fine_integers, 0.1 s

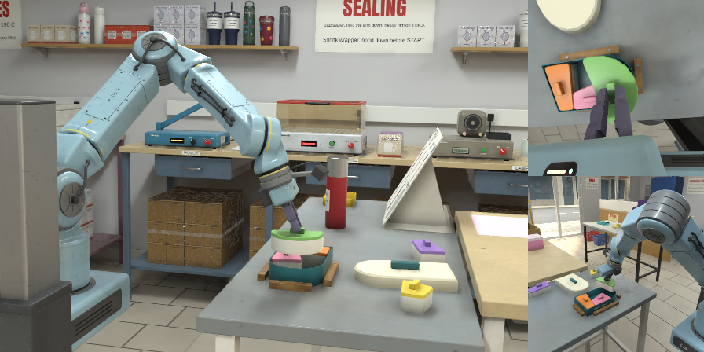R 244 -442 119, 3 -40 -92, -100 -7 0, 11. Camera -1033 -682 410, 96 23 -15, 24 -97 2
24447,-44187,11926,20721,-19249,4315,1054

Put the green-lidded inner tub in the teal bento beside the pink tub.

24425,-44189,11522,20757,-19218,4326,0
